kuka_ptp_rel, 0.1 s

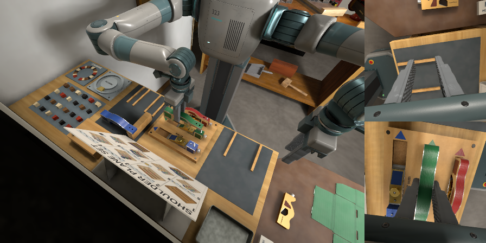R joints 86 18 -84 111 -92 95 4, 507 0 100, 0 0 -100, -100 2 0, 25. L joints 111 70 -104 118 -81 92 -44, 493 408 169, 0 0 -100, 100 -2 0, 40. Torso joints 727. Base. Camera 870 211 649, -51 -28 -81, -51 86 3

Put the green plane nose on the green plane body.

R: PTP_REL {A1 0.10, A2 -0.14, A3 -0.26, A4 0.01, A5 0.01, A6 -0.24, A7 0.17}
R: GRIP(0.0)
L: PTP_REL {A1 0.17, A2 -0.02, A3 -0.06, A4 -0.03, A5 0.10, A6 0.06, A7 -0.02}
SET_torso({t1 -0.9})
